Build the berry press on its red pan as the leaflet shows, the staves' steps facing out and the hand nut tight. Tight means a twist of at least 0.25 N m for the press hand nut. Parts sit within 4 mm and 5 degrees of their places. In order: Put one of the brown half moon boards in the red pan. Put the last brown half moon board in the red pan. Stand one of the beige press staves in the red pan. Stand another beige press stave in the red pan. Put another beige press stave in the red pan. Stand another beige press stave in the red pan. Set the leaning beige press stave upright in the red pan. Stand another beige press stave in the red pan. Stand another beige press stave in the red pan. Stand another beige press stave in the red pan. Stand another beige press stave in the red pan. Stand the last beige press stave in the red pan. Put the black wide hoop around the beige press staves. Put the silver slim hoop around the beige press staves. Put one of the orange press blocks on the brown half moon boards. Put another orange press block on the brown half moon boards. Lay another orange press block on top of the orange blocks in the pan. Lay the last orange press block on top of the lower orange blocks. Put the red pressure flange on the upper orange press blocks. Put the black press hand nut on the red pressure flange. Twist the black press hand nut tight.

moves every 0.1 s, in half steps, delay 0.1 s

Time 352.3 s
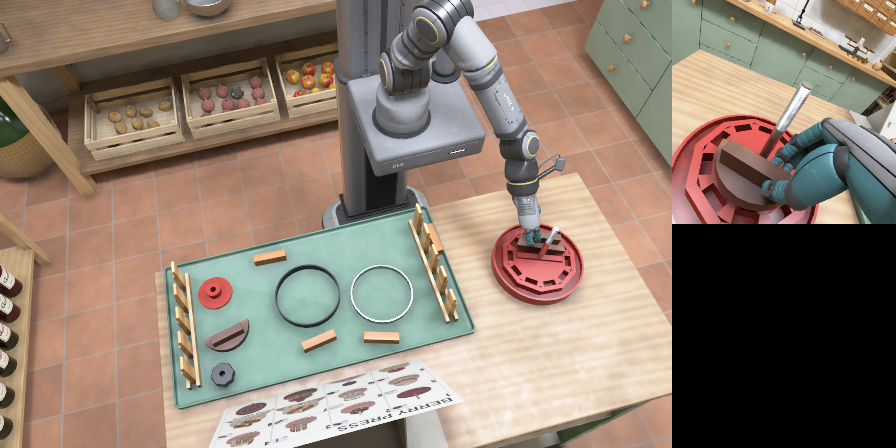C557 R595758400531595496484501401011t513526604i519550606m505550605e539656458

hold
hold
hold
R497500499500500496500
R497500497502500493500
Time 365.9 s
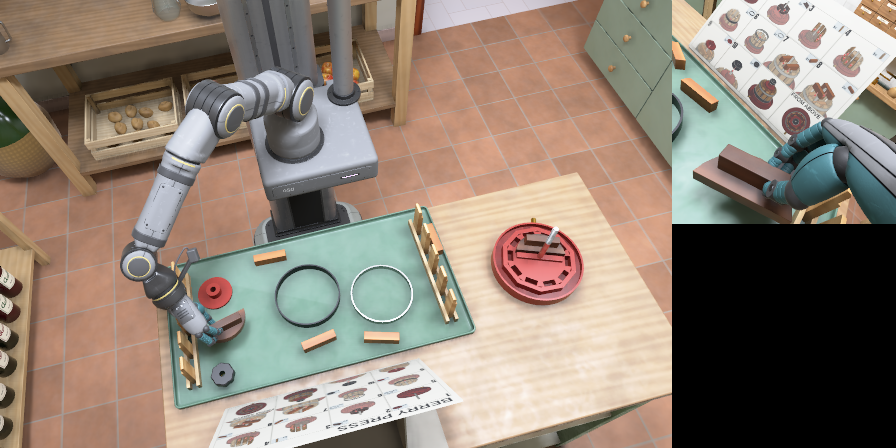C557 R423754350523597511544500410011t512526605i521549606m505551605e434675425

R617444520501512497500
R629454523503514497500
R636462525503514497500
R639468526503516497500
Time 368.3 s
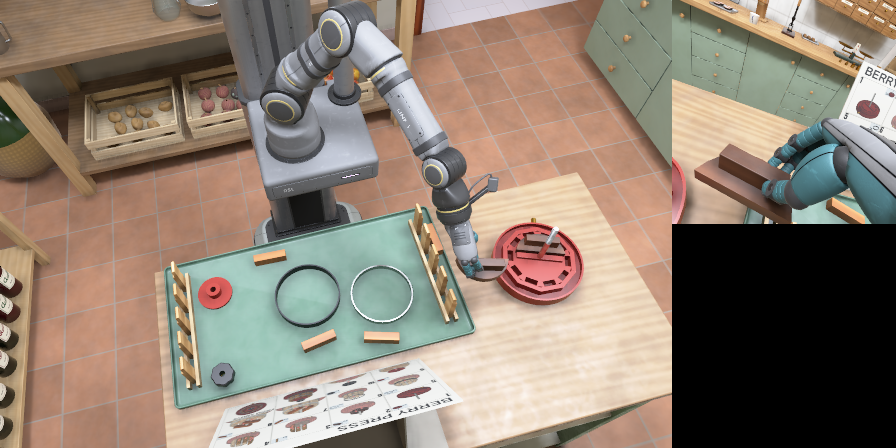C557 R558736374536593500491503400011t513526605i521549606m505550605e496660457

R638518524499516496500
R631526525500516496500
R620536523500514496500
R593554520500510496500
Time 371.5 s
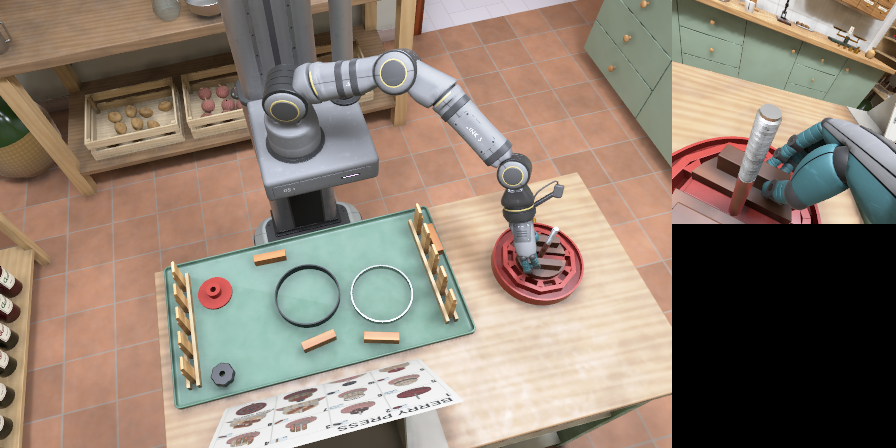C557 R592761385539592493476503403011t512526605i521549606m505551606e521691462

hold
Rt502508498i498495499m500497499
Rt501500500i499500500m500499500
Rt500499500i500501500m500501500
Rt500499500i500502500m500502500
Rt500499500i500502500m500503500
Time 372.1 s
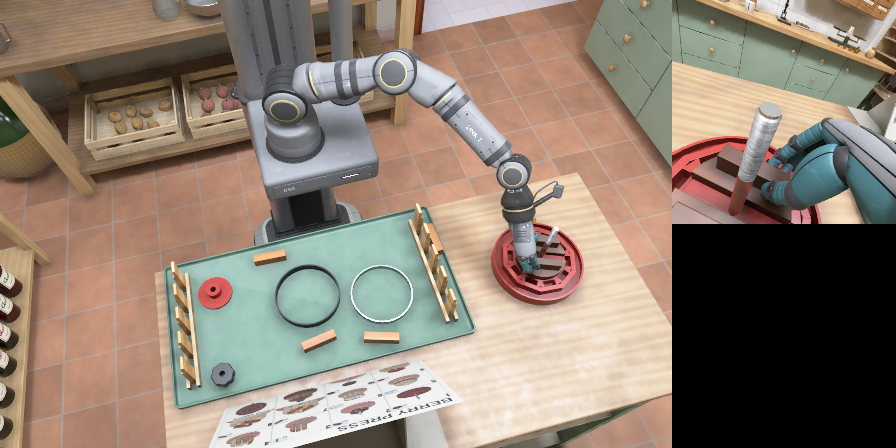C557 R592761385539592493476503403014t513524605i521550607m505551606e521692462

Rt500498500i500503500m500503500
Rt500493499i500511499m500507499
Rt500494500i500509499
Rt500498500i499505499m500504500
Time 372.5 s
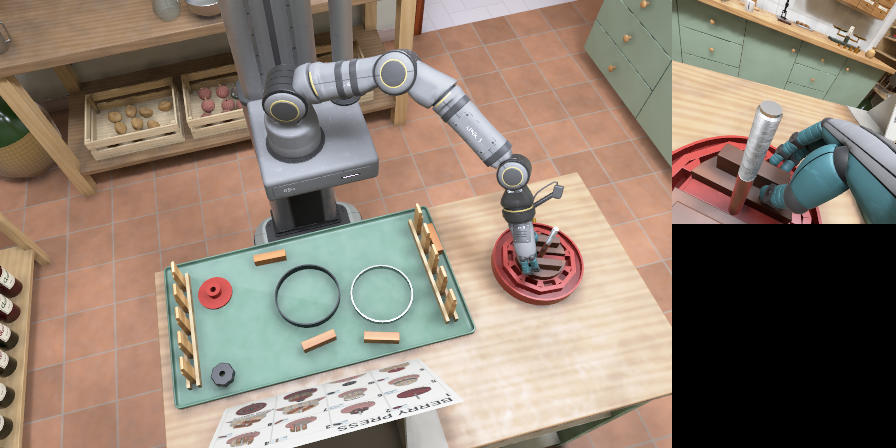C557 R592761385539592493476503403025t512520605i521557606m505557605e521692461

hold
R496492500
R489476500
R478458500500502500500
R467442498
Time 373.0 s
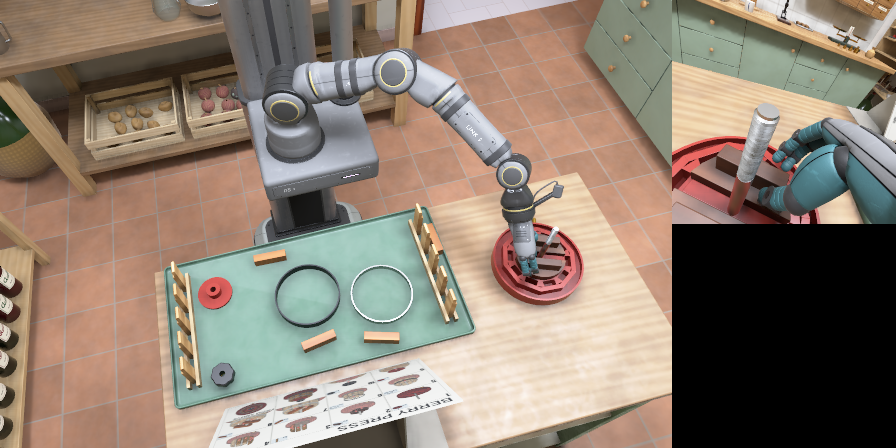C557 R592760385539592493476503403028t513519605i520559605m505560605e521691462

R445440491501508502500
R417448480502512506500
R395462472503518507500
R382472466503520507500
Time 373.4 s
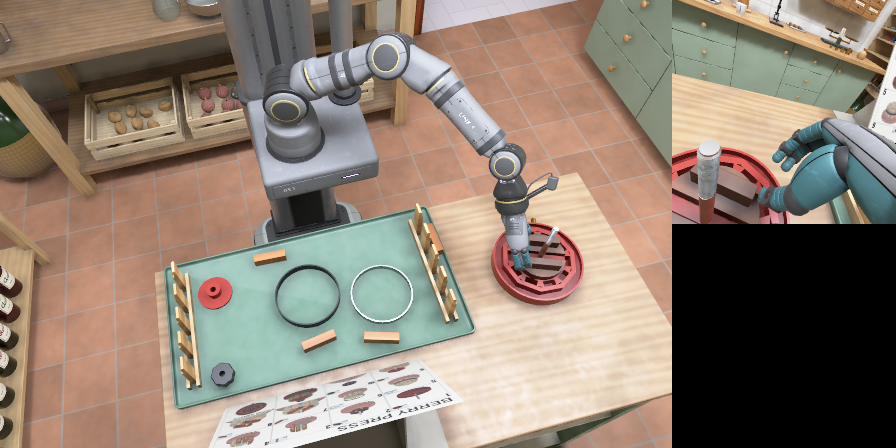C557 R584751384538592492472503404028t513519605i520559605m505560605e517682464

R374476462503522507500
R372476461504522509500
R369478460504522509500
R369478460504524509500
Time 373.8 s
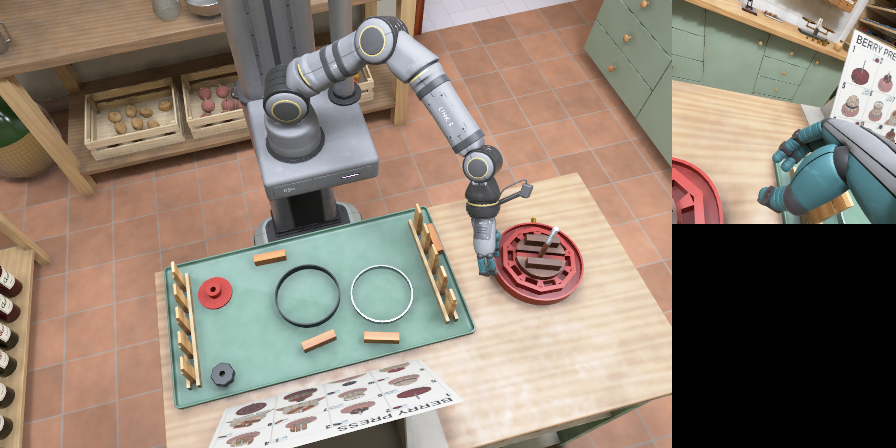C557 R565747378533594489461503408028t513519605i520559605m505560605e511673465

R367480461504524509500
R367480461504524509500
R367480459504524509500
R367478459503522507500
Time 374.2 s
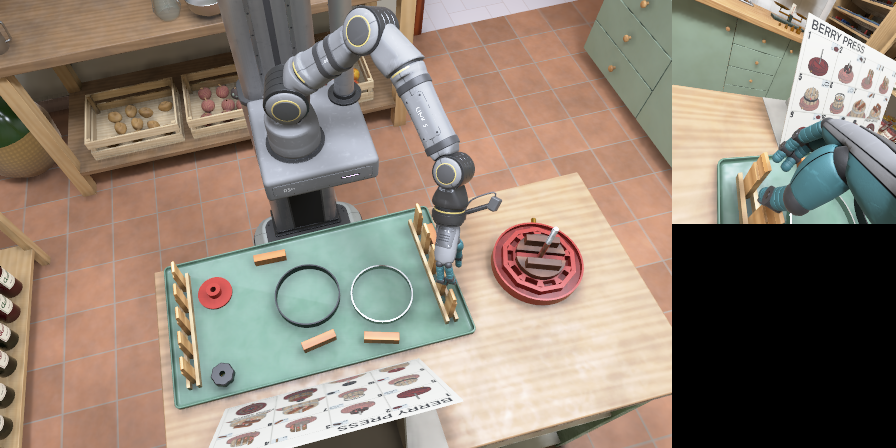C557 R543743372527595487450502414028t513519605i520559605m505560605e506667464

R365478460505522507500
R367478461505522507500
R367478459505524509500
R367480459505524509500
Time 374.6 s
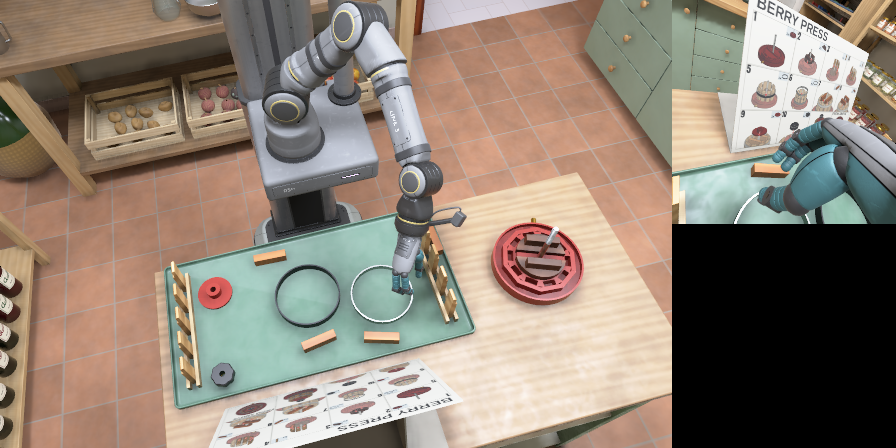C557 R521740365522597486439502421028t513519605i520559605m505560605e501663462

R367480459507524508500
R365480460507524506500
R365478460507524506500
R367478459505522507500
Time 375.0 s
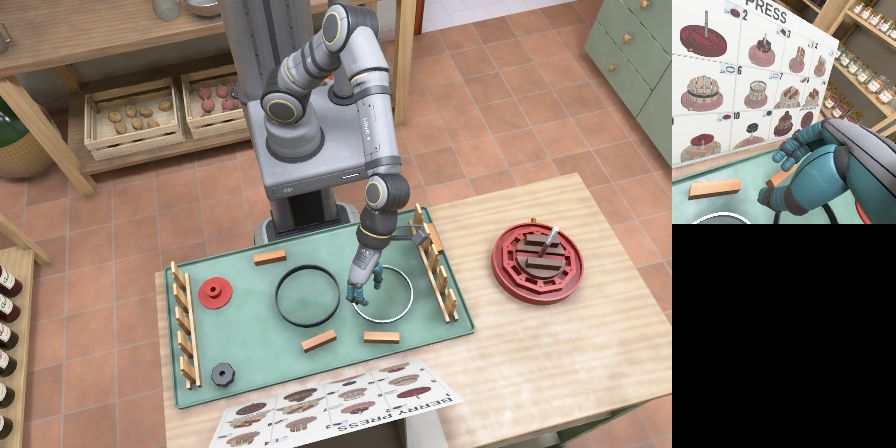C557 R499737358516598487429502430028t513519605i520559605m505560605e496661456

R367478459505522507500
R367480459507522506500
R367480459507524506500
R367480459507524506500
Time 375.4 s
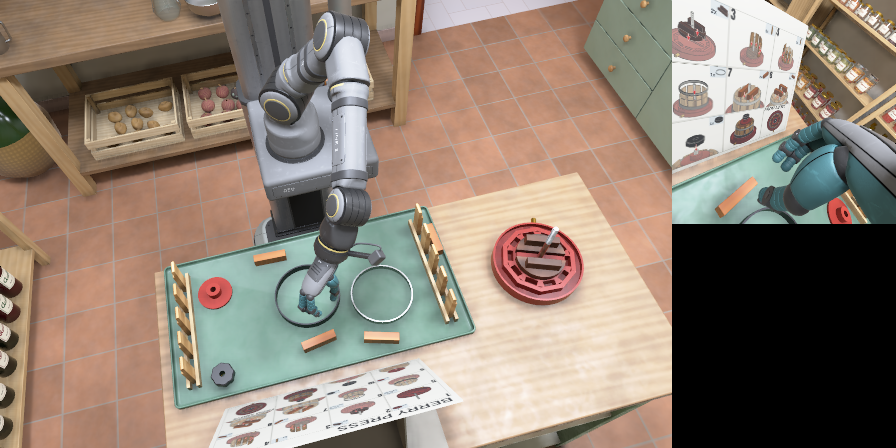C557 R477733352511599488420501440028t513519605i520559605m505560605e492661449

R367478459507524506500
R367480459507522506500
R367480459507522506500
R367480459506522504500
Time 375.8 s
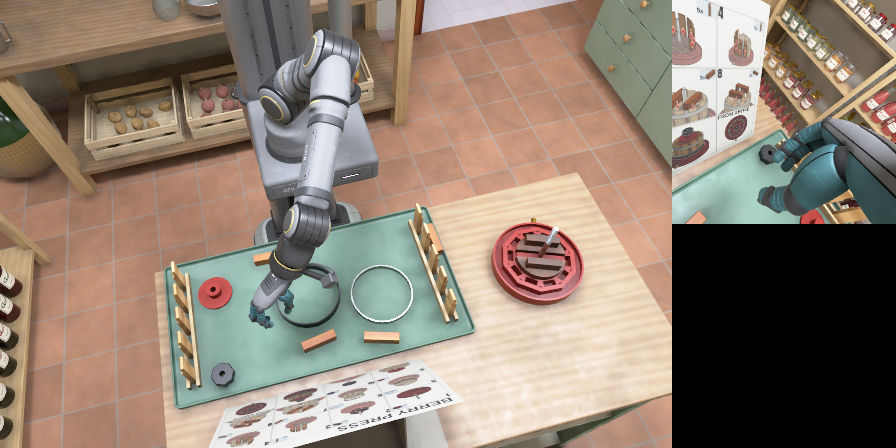C557 R456730345506599492413501451028t513519605i520559605m505560605e487663439

R369484460506522504500
R369490460506522504500
R374500462508522503500
R377514464508522503500
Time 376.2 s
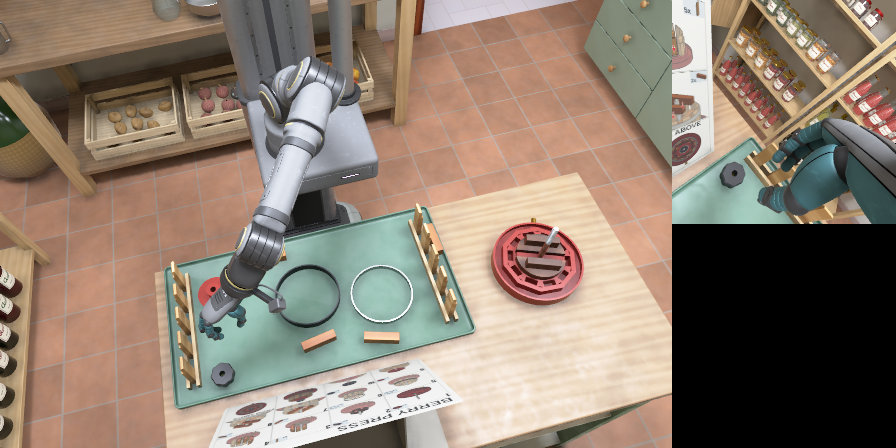C557 R434727339503600495407501462028t513519605i520559605m505560605e480669427

R387532468506520504500
R401554471505516502500
R422572476503512501500
R447586484503508501500
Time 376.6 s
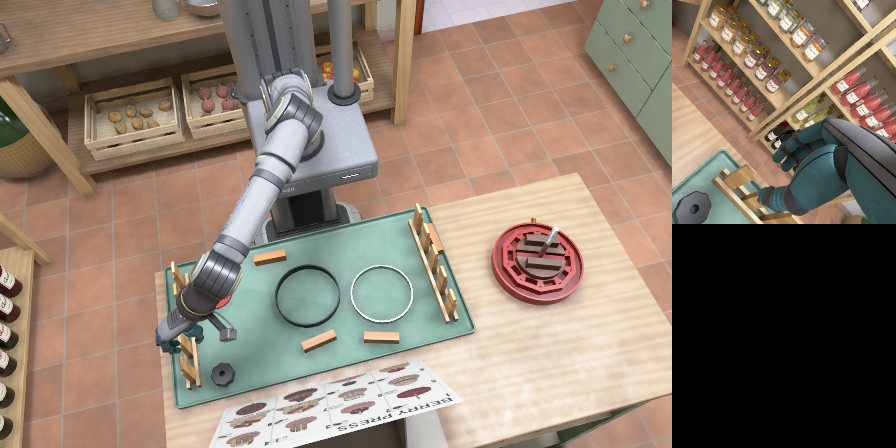C557 R415731333500600499404500473028t513519605i520559605m505560605e469680416

R468590489501506502500
R483588496
R493576498
R498564501
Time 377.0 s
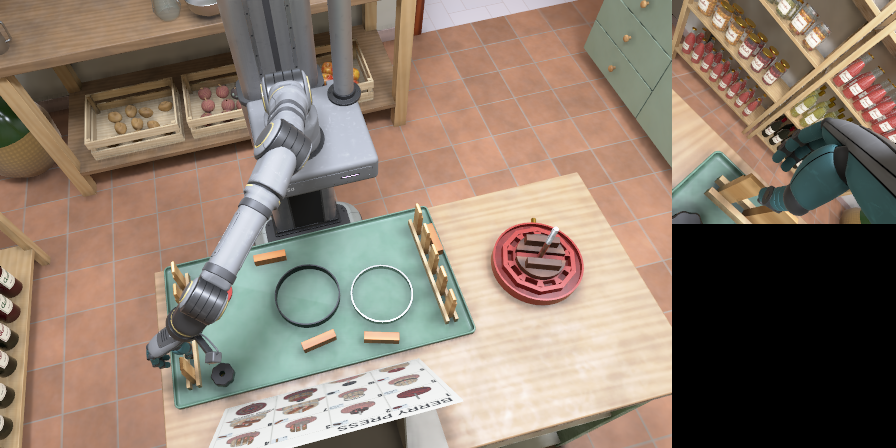C557 R408745331500600501403500477028t513519605i520559605m505560605e464689411

R500546500
R500526500
hold
hold
